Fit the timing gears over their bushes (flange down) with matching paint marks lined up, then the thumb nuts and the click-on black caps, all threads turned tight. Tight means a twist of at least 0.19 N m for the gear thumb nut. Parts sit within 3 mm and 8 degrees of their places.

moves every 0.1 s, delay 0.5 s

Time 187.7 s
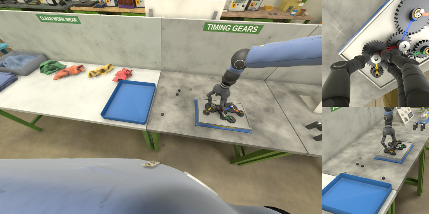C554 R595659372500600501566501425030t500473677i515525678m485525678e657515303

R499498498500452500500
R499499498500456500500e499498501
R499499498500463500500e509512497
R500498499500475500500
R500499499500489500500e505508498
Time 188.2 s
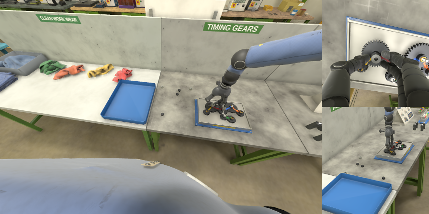C554 R595658372500600501600500507030t500473677i515525678m485525678e652507304

hold
hold
hold
Rt500505500i500495500m500495500
hold
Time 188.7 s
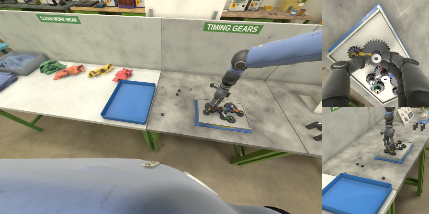C554 R595659371500600501575500567030t500473677i515525678m485525678e652506304

Rt500505500i500495500m500494500
R499499500t500505500i500495500m500494500
Rt500501500i500499500m500494500
Rt500502499m500499499
Rt500513495i500491497m500491496
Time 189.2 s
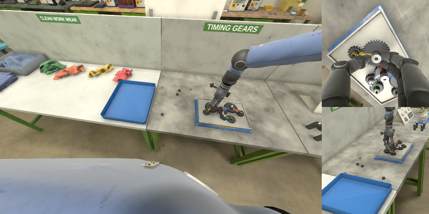C554 R595658371500600501574500567025t500476677i515523678m485523678e653507304

Rt500524490i500482493m500483493
Rt500523490
Rt500523489i500483493m500483493
R499498500500507500500t500525488i500480492m500481492
R499498500500519500500t500528486i500478491m500479491
R498499500500531500500t500530485i500477490m500477490e513522495
R499498500500541500500e517530493
R499498501500546500500i500477490
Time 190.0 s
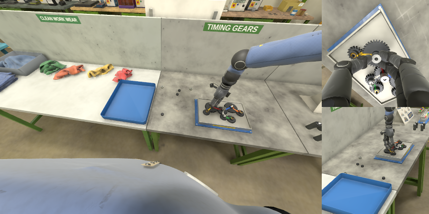C554 R595659371500600501574500567015t500480676i515519678m485517678e653507304

R499499501500547499500
R499498501500548499500
R499498501501548500500e507515496
R500499501501547500500
R500498501500547500500
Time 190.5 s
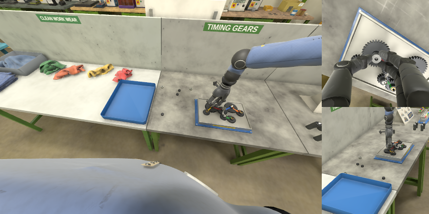C554 R595659371499600501598501521014t500481676i515518678m485517677e657515302

R501498500500547500500e505514498
R501499500500547500500
R501498500500545500500e504510497
R501498500500544500500e502504498
R501498499500545499500e502505499
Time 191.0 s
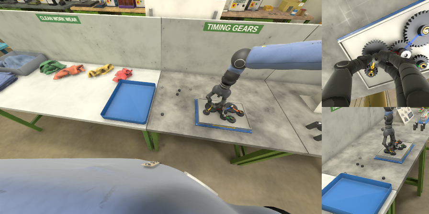C554 R595658372500600501577501436014t500481676i515518678m485517678e661523301

R501498499500546499500e503509499
R501498499500546500500
R501498499500547500500e504511497
R501498498500547499500
R500498498500547499500
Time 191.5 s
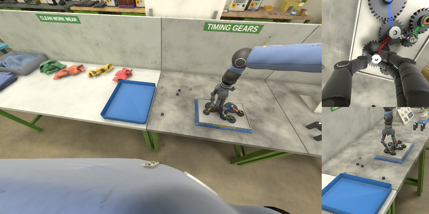C554 R595658372499600501500501400014t500481676i515518678m485517678e663527299

R500498498500547500500e504510496
R500498498500547500500
R499498498500547499500
R499498498500547499500e502511499
R499498498500547500500
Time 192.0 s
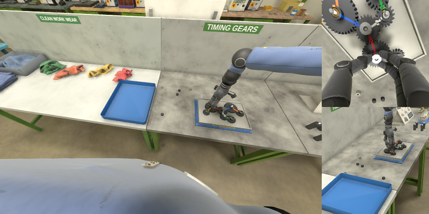C554 R596659372500600501422500438014t500481676i515518678m485517678e665533298

R499498498500547500500e503510497
R499498498500547500500
R498498498500547499500
R498498498500547499500e502508499
R498498499500547500500
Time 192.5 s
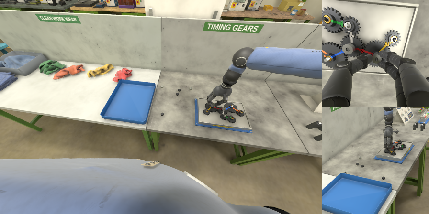C554 R596658372500600501403500522014t500481676i515518678m485517678e666538297

R498498499500547500500
R498498499500547500500e502509498
R498498500500544500500e499497501
R498498500500537500500e497481503
R498498500500526500500e495475504
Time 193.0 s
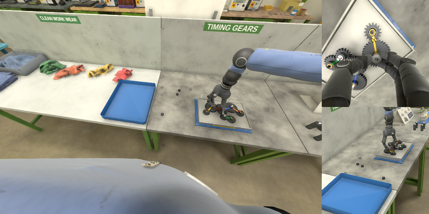C554 R596659371500600501457499590014t500481676i515518678m485517678e668544296

R499498500500513500500
hold
hold
Rt500524488i500481492m500482492
Rt500510497i500492498m500493498
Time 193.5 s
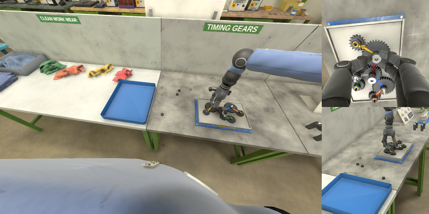C554 R595659371500600501534499594014t500481676i515518678m485517678e667542296

Rt500499500i500501500m500501500
Rt500498500i500502500m500502500
Rt500498500i500503500m500503500
Rt500497500i500504500m500504500
Rt500496500i500505500m500506500
Rt500496500
Rt500498500i500502500
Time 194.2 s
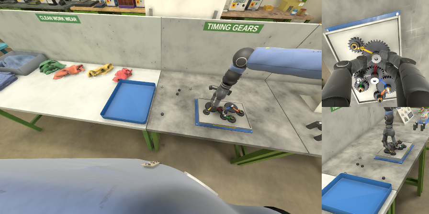C554 R595658371499600501541499591018t500479677i515519678m485518678e667538297

hold
R498498499500499499500
R499498499500493499500
R499499499500484500500
R499499499500471500500e500495500
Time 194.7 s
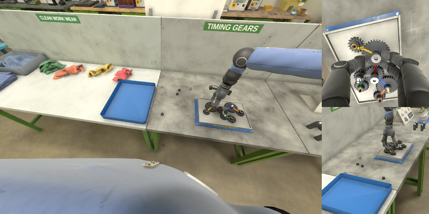C554 R595658371499600501541500591029t500474677i515525678m485524678e667538297

R500498500500459500500
R500498500500453500500e498489501
R500499500500452500500
R499498500500452500500
R499498500500453500500e497490502
